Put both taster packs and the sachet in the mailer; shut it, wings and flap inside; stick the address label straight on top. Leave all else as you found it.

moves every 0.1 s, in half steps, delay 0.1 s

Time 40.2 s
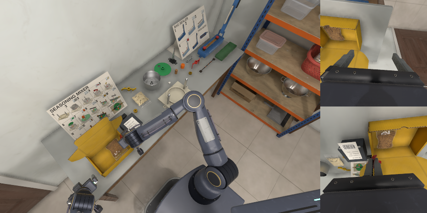C560 R454747328468590531431501427003e535674346 L416737268464587534432500427110e450650180

R428564474
R449582498
R467586517e468564494
R483580520e483560502
R492572515
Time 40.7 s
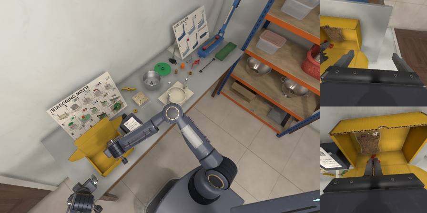C560 R438767325469590531431501427003e522689341 L416737268464587534432500427110e450650179

R498550508
R501536502500500500537
R503518503
hold
hold
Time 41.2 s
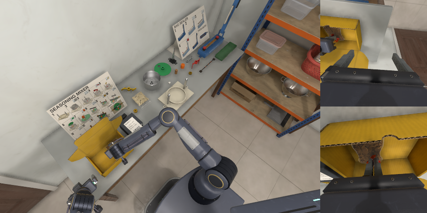C560 R437777326468590531431501427009e520694340 L416737268464587534432500427110e450650179

hold
hold
hold
hold
hold
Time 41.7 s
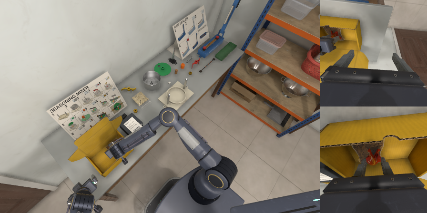C560 R437777326468590531431501427040e520694341 L416737268464587534432500427110e450650179

hold
R504498501
hold
hold
hold
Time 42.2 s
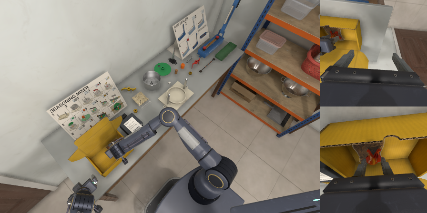C560 R437777326468590531431501427040e521694341 L416737268464587534432500427110e450650179

hold
hold
hold
hold
hold
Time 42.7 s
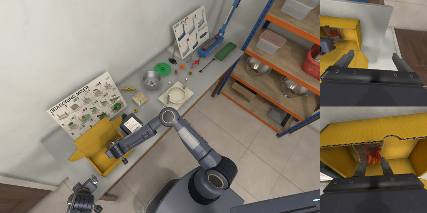C560 R437777326468590531431501427040e521694341 L416737268464587534432500427110e450650179

R507476496
R515450489
R522428485e520460509
R531418489500500502540
R549424512500500502540
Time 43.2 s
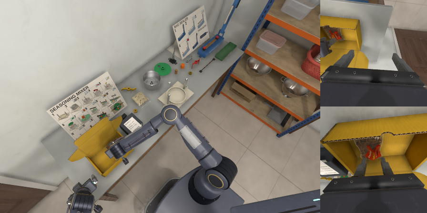C560 R441766324468590530432500427040e525685343 L416737268464587534432500427110e450650179

R567440537501502502540
R581464565503502503540e586466544
R587486581503502503540e594478544
R588498587505502503540e598480538
R587498589505504503537e600480531
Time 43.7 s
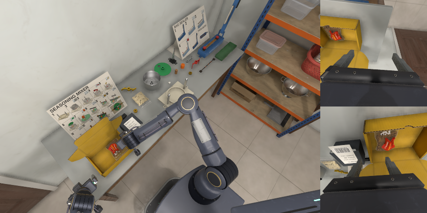C560 R457755336466588533431500428073e543676351 L416737268464587534432500427110e450650179

R585498589505504505500e600482522
R583500590e599484516
R575500599505502503500e588488509
R557500605505502505500e575498506
R540504615505504505500e558510508
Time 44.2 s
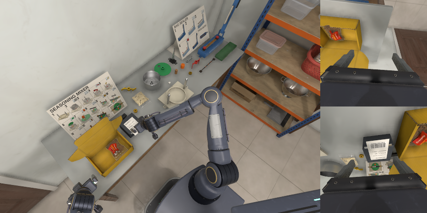C560 R481755364463585538429500430110e573671357 L416737268464587534432500427110e450650179

R526506620e537518509
R512506620503502503500e518526511
R505508623505502503500e507536512
R500512619505502503500e497544514
R498522617505502503500e488554516
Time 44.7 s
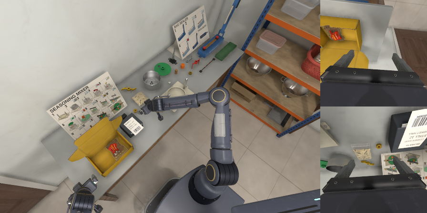C560 R485757393461583541428500431110e579677359 L416737268464587534432500427110e450650179

R492542593503502503500
R485560568501502502500
R483564543
R485554521
R490532506502500500500
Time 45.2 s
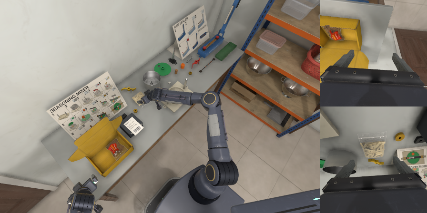C560 R482771417460581543427500432110e572694363 L416737268464587534432500427110e450650179

hold
hold
hold
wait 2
R500498498
R499498498
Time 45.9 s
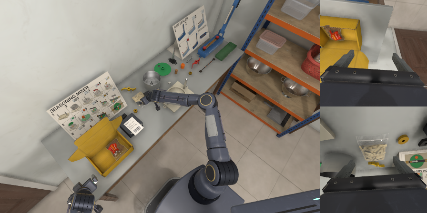C560 R481773417460581543427500432110e571695363 L416737268464587534432500427110e450650179

hold
hold
hold
R494516507
R486532517
R481540520e471548499
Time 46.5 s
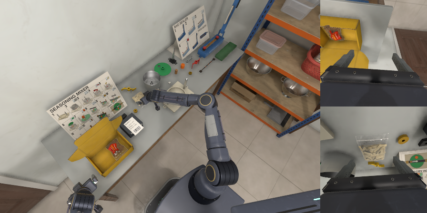C560 R480776418460581543427500432110e568699363 L416737268464587534432500427110e450650179

R480538522e470548497
R480538522e467550494
R481534520501500502496
R486524513
R494514507
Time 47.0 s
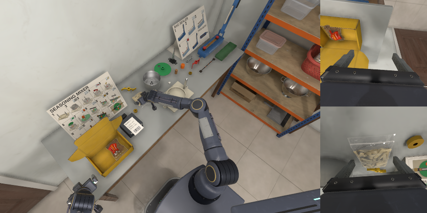C560 R474786424459581543427500432110e560710362 L416737268464587534432500427110e450650179

R500504502
hold
R502498500500500500496
hold
R500498498500500500496
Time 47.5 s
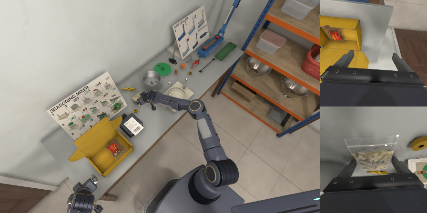C560 R474788425459580543427500432102e560711361 L416737268464587534432500427110e450650179

hold
hold
hold
R500498498500500500496
hold
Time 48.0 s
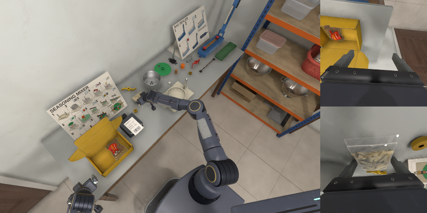C560 R474788425459581543427500432094e560711361 L416737268464587534432500427110e450650179

R502498499500500500496
R502498499
R502498499500500500496
hold
R500498498500500500496
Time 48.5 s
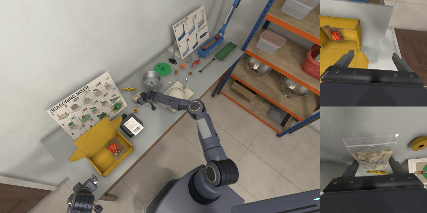C560 R474788425460581543427500432086e560711361 L416737268464587534432500427110e450650179

hold
R500498498500500500496
hold
R502498499500500500496
hold
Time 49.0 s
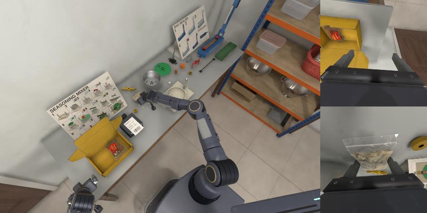C560 R474788425460581543427500432075e560711361 L416737268464587534432500427110e450650179

R500498498500500500496
R500498498
R500498498502500500496
hold
R502498499500500500496
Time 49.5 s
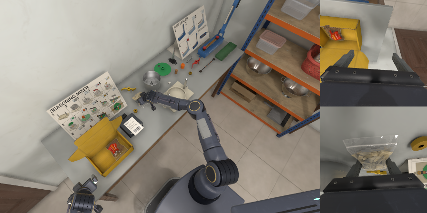C560 R474788425460580544427500432068e559711361 L416737268464587534432500427110e450650179

hold
hold
hold
R500488498
R500474498
R503452497
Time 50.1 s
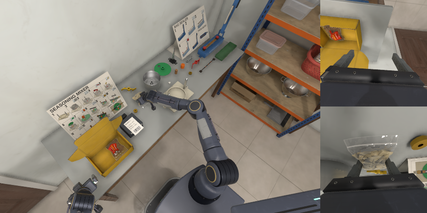C560 R474785425460581543427500432065e560709361 L416737268464587534432500427110e450650179

R506432493
R511412490e526446504
R516398483e534436502
R519388480e537430499
R520386478e534428494
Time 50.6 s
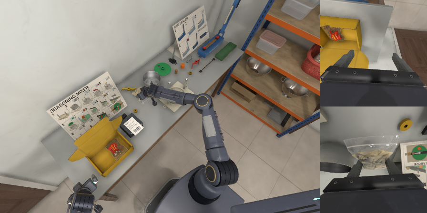C560 R477762422460580544427500432064e568693362 L416737268464587534432500427110e450650179

R518396478e529434491
R516416483e523452491
R511444488
R505474495
hold
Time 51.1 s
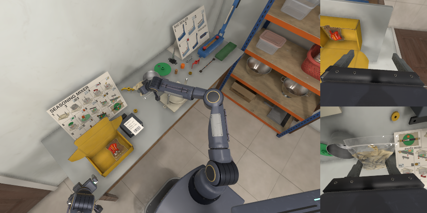C560 R480744419460581543427500432064e573682360 L416737268464587534432500427110e450650179

hold
hold
R504498466 L487498485501502502470
R507498430498500500500 L476496473
R511498398497498497500 L483496477
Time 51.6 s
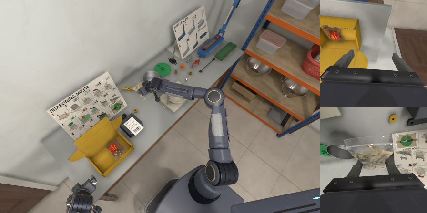C560 R480744414460581543427500432064e574680360 L414737266463586534432500427110e450650179

R513500382497498495500e518456484 L494498490
R513500373495498495500e514458483
R511500371495498497500e504460483
R505500371495498497500e492464484
R495502371495498495500e477474486
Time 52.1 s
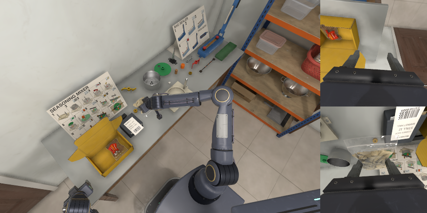C560 R483744382462583540428500431064e579668355 L413737264463586534431500427080e451649177

R475502376495498495500e454490493
R457504382495498497500
R438504390497498497500
R425506401497498497500
R415506403497496497500e392526486
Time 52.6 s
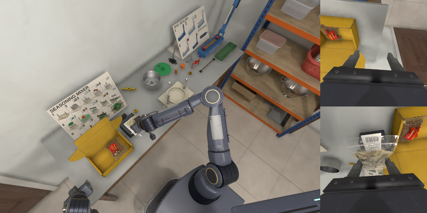C560 R469745349464586536429500429064e559665352 L413737264463586534431500427080e451649177

R416506407497498497500e394530478
R414504407497498497500e393528467
R417504410497498497500e397526458
R414504407497498497500e397530450
R416510414497498497500e405532444
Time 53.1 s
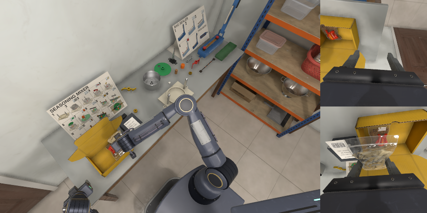C560 R446747324467588533430500428064e531673342 L413737264463586534432500427080e451649177

R414526421497498497500e408540438
R422546442496498499500e421550444
R437568470e438560458
R457578500e462562478 L504498501
R469588519e472564487
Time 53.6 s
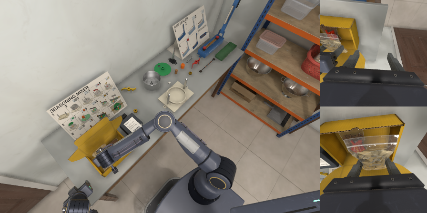C560 R427762311468590530431500428064e512686329 L413737264463586535431500427080e451649177

R475588525e480562491
R484578523e483554492
R492568517e487548493
R498552510e493540496
R501536502500500500524
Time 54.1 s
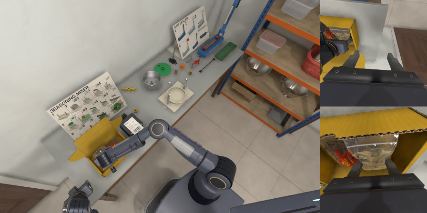C560 R422782316468590530431500427064e508700327 L413737264463586535431500427080e452649177

R502514500
hold
hold
R504498501
hold
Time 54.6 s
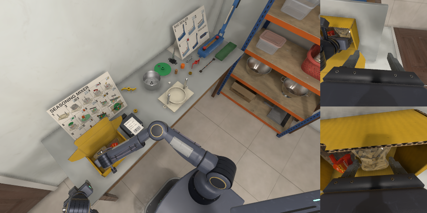C560 R422784316468590530431500427088e508701327 L413737264463586535431500427080e451649177

R504492501
R507462496
R513428491
R515412487
R515410487e515448508
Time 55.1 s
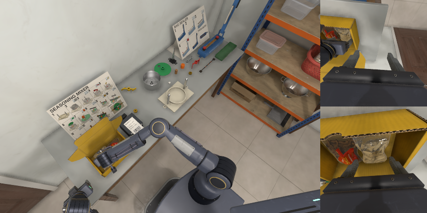C560 R424772314468590530431500427088e510692328 L413737264463586535431500427080e451649177

R515412489500500500500e517454508
R515410489e517454506
R515410487
R515418487
R510450492
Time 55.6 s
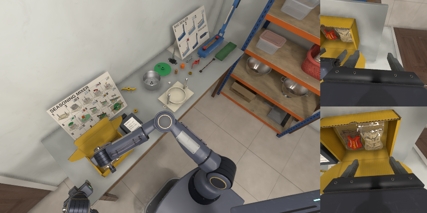C560 R427749311468590530431500427088e514679329 L413737264463586535431500427080e451649177

R504482499
R502498500
hold
hold
hold
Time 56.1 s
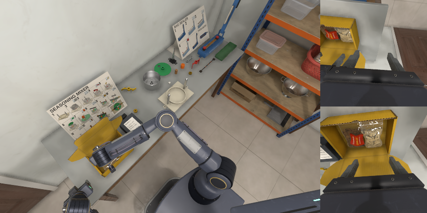C560 R428746311468590530431500427088e514678329 L413737264463586535431500427080e451649177

R504500501
R506500501 L504496501
hold
L504498501
hold
R502498500
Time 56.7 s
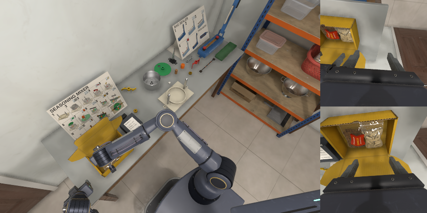C560 R428747311468590530431500427088e515678329 L413737264463586534431500427080e451649177

hold
R504498501500498500500
R507500506500496498500
R512504511499496494500
R519508515498494489500
R524512518498490485500
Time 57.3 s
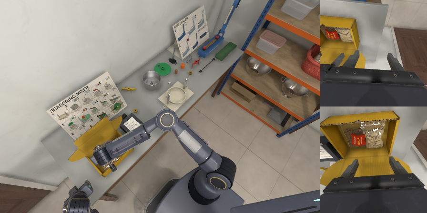C560 R429747312470591529433502425088e516678330 L413737264463586535431500427080e451649177

R527512523498486485500e510496511
R533514527496484483500e514492512
R538514530495482480500e516492512
R543516533491478477500e517494514
R545516534489474477500e519494517
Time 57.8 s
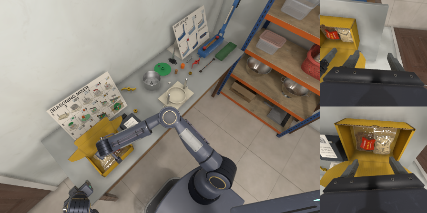C560 R437752319482596522446509416088e520676334 L413737264463586535431500427080e451649177

R548514532487474478500e520496519
R552514533484472480500e522494520
R554512534480470481500e524492518
R552508531477468484500e526494519
R551506529474466487500e528494519
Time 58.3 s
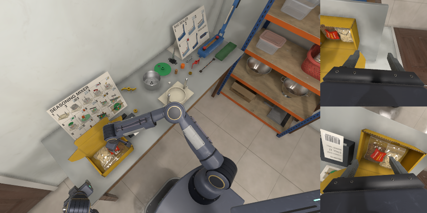C560 R449755327496600507469505405088e525675338 L413737264463586535431500427080e451649177

R549500528473466493500e530492520
R547496528471466499500e532492520
R544494529470466503500e533492518
R542490529469466509500e533492518
R538486530470468515500e535492519
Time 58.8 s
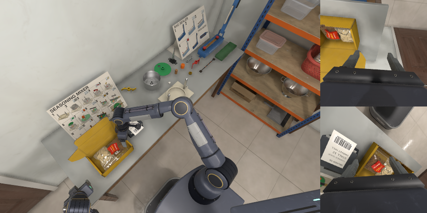C560 R462756336503598478503478402088e536671345 L413737264463586535431500427080e451649177

R532482528470468520500e533494516
R527478531473470526500e534492514
R525476533476472531500e534492512
R521472532481476535500e532492512
R518470535485478535500e531492510
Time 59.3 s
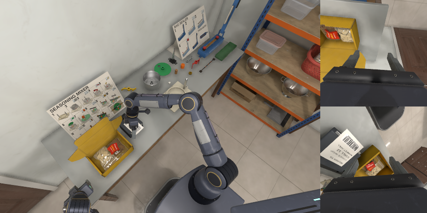C560 R470750344490588454536460416088e545669349 L413737264463586535431500427080e451649177

R516470537487480538500e529494509
R515470539490482539500e529494509
R513470540495486538500e527494507
R511468540499488539500e525494506
R509470537501490537500e523496506
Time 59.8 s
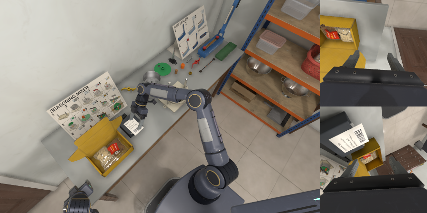C560 R473742355470577443562470427088e553666351 L413737264463586534431500427080e451649177

R509472537502492533500e519496505
R510474533503494530500e516496504
R509476531506496526500e516496502
R508480525507496522500e514498501
R507484520506496518500e510500502
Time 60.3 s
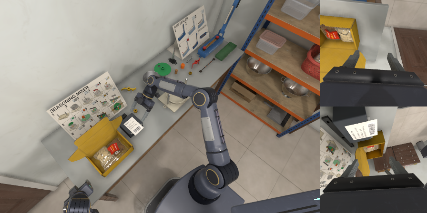C560 R475736364453567443572492431088e558665351 L413737264463586534431500427080e451649177

R506488516503498513500e506500501
R504490509502500509500
hold
hold
hold
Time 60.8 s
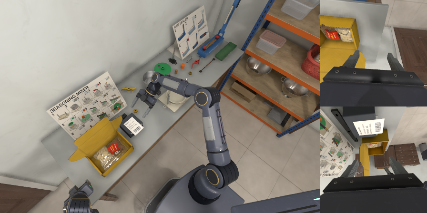C560 R476733367448564444573500432088e560664351 L413737264463586534431500427080e451649177

hold
hold
hold
R500498498
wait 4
L496498499
L490500498496502499500
L482502498492504500500
L474504498490506500500
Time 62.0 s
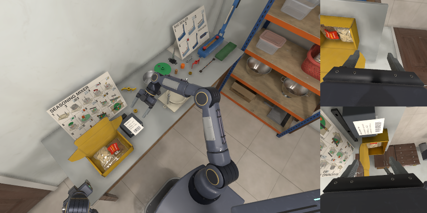C560 R476733367448564444573500432088e560664351 L411737264464587533431499428080e450650177

L467504498488506499500e482512516
L462506497486508497500e482510522
L460508496484512496500e479514526
L457510498483516494500e474518529
L461512501482520491500e473520535
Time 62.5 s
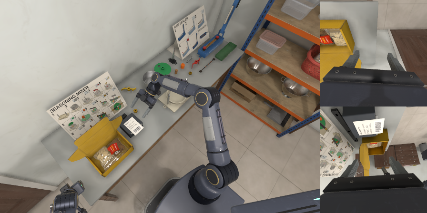C560 R476733367448564444573500432088e560664351 L401740264469592525424492435080e445654183

L462512503480524489500e472520540
L464512505481528487500e472522547
L469510511483530486500e474524549
L473508516487536485500e476524554
L478504521492540484500e480522557
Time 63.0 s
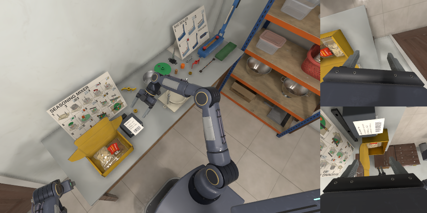C560 R476733367448565444573500432088e560664351 L391743266485598515410493457080e438660195

L483500527494542484500e481522561
L487496536498546485500e482524564
L492492541501548486500e488522567
L495486544505548487500e492522566
L498480549511550490500e494522565
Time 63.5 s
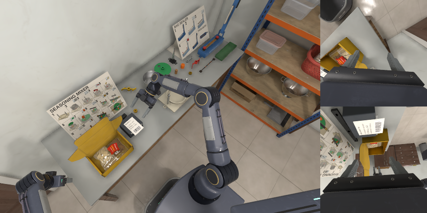C560 R476733367448565444573500432088e560664351 L387743275506599514400507498080e434665211

L502476552514550493500e499520562
L506472553516548496500e502518560
L508468553515546498500e504518559
L509470547515542499500e506516553
L510470544516540502500e507514547
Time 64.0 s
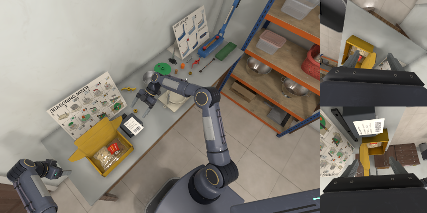C560 R476733367448564444573500432088e560664351 L388736289519596520410509542080e435669226

L511472540516536502500e506514541
L512476534514530501500e505514536
L512478528510524502500
L510484519508516502500
L506490510506510501500
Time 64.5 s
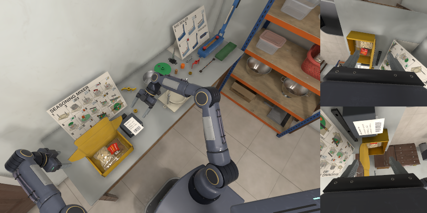C560 R476733367448564444573500432088e560664351 L390729299524594525425502566080e436671234

L504494501
L502498499
hold
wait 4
L501498496
hold
